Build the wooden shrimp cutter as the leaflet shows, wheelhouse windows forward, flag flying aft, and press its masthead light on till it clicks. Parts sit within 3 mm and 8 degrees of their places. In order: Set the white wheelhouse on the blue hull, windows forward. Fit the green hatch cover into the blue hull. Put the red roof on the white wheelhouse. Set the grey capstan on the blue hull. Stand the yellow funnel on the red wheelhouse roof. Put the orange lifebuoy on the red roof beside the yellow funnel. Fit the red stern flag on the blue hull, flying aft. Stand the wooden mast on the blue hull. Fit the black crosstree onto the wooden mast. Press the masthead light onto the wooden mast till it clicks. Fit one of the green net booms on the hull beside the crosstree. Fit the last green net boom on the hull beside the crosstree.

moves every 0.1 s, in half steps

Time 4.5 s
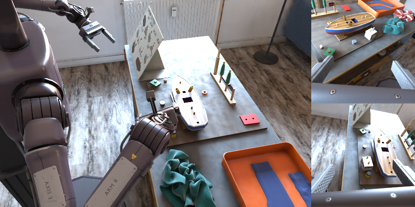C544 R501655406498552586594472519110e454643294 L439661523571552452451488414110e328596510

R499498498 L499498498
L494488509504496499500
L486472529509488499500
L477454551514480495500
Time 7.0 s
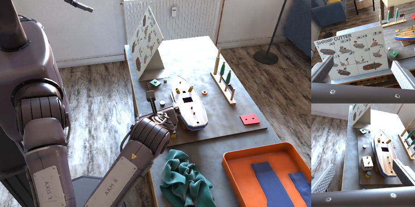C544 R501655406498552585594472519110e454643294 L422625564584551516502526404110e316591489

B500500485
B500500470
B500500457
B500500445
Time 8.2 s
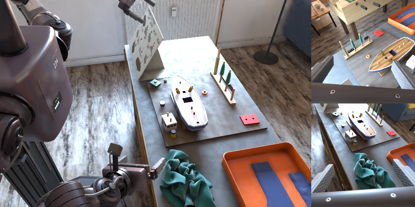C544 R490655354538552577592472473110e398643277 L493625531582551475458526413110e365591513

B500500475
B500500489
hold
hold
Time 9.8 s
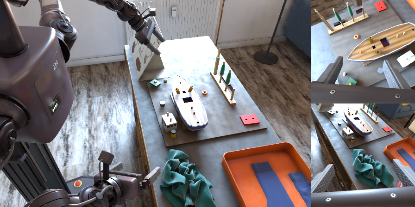C544 R488655350541552575591472469110e392643277 L505654502562578500478517404076e388586522

L511570439498476526500
L509568440498476526500
L509564443496476525500
L504544461497484517500
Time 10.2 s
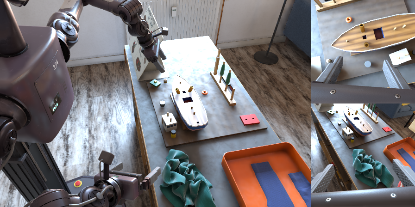C544 R488655350541552575591472469110e392643277 L508668489546588507492512401076e416601530

L498522480500492510500
L495508489501496504500
L496508491500496503500
L499510491498496504500
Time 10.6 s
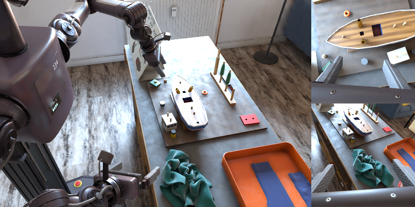C544 R487654350541552575591472469110e392644277 L507671487543590508495511401076e424610530

L503510490498496504500
L503508490500498503500
L499510488498498504500e525516494
Re499496498 L499510488498496504500e521498495
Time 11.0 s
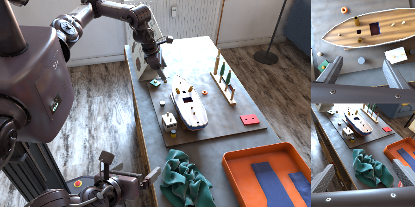C544 R488655350541552575591472469110e392643277 L508674485539592508497510401076e429614530

L499508491500496503500e524492496
Re500496497 L499506491501496504500e523490494
L499508491501496504500e522494497
Re500496497 L500508493500496503500e518494495
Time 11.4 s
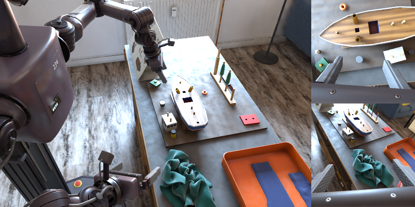C544 R488654350541552575591472469110e391643277 L509676483536593509500510400076e433612529

Re504504499 L499514488499496506500e524492493
L504532468496488512500e561494479
L507556444492478520500e592496464
Re500494497 L509570433490474524500e599490453
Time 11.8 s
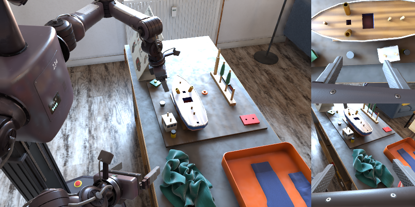C544 R488654350541552575591472469110e392643277 L510685474525597509511506401076e444611524

L511568431490476524500e591484446
L510564434489476522500e583482441
L508562438489476522500e573480441
L505556448490480517500e560496446
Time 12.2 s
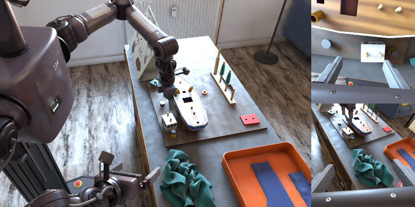C544 R488655350541552575591472469110e391643277 L513700460506600504528502404076e463607512

L505546458492486513500
L500538473494490509500
L500530486496494505500
L501514494
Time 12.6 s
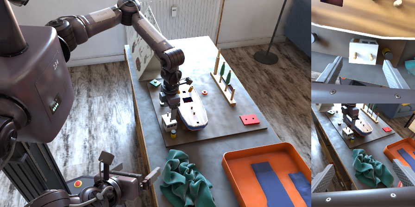C544 R488655350541552575591472469110e391643277 L514708454500600501535501406076e469610506

L499504498
L498498501
hold
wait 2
L500498503
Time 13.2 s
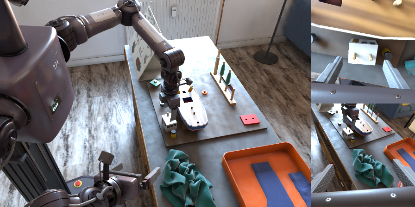C544 R488655350541552575591472469110e391643277 L514708454500600501534501406076e469610506

hold
hold
hold
L497516502
L495532503
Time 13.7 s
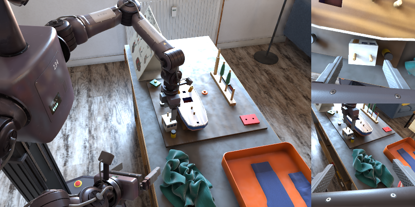C544 R488655350541552575591472469110e391643277 L514709455500600501534500406076e469611506

L497542502
L497544500
L497540500
L498534501499500498460
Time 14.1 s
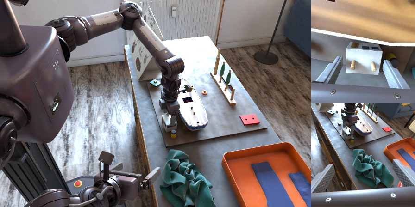C544 R488655350541552575591472469110e391643277 L514718455500600501534501406076e471615504

L498524501499500498460
L497516502500500500460
L497508500
L498502501500500500460
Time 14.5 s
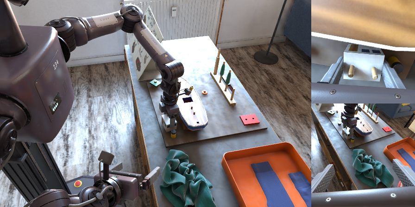C544 R488655350541552575591472469110e391643277 L514722455500600500534500406066e471617503

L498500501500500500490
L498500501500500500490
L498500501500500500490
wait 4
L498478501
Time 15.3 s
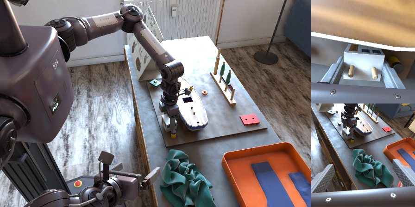C544 R488655350541552575591472469110e391643277 L514722455500600500534500406065e471617503

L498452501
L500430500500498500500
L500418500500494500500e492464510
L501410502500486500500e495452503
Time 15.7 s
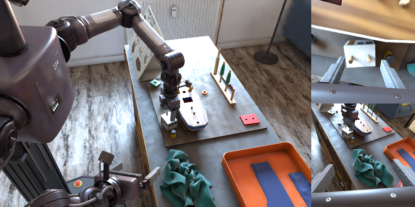C544 R488655350541552575591472469110e391643277 L514709455500600500536500407066e469611506

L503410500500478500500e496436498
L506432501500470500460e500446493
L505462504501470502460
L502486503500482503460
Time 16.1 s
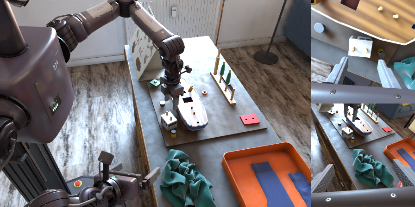C544 R488654349541552575591472469110e391643277 L515694455500600501554500416056e468601506

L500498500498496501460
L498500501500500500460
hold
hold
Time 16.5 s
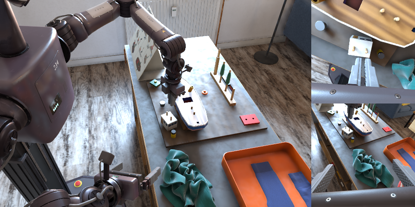C544 R488655350541552575591472469110e391643277 L515694455499600500556500417000e468601506

L494518502500504500540
L489540505500508500540
L490550507499510498540
L490546507499510498540
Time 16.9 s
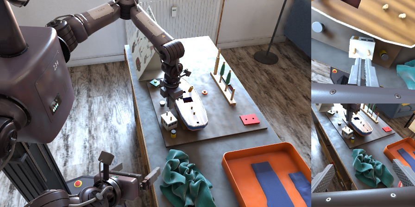C544 R488655350541552575591472469110e391643277 L514701456500600500552500415013e468604507

L492538506500506500540
L495528503500502500540
L496514501500502500540
L497502500499500498528
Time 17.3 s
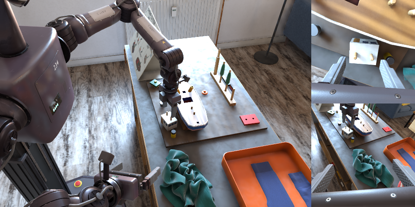C544 R488655350541552575591472469110e391643277 L513708457499600500549500413071e469607506

hold
hold
L500516500
L501532502502502499500
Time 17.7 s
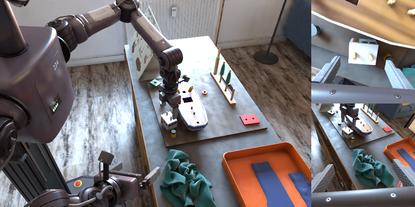C544 R488655350541552575591472469110e391643277 L513709456500600499550499413085e469608506

L500542503
L500542500500500500500
L496540501
L496534501500500500460e514510488
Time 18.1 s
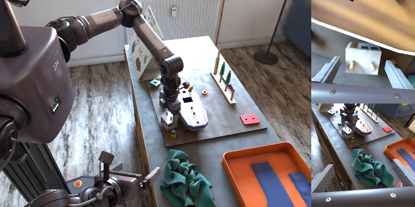C544 R488655350541552575591472469110e391643277 L513718457500600500549500413085e471612504

L498524501500500500460
L500516500499500498460
L498508501
hold
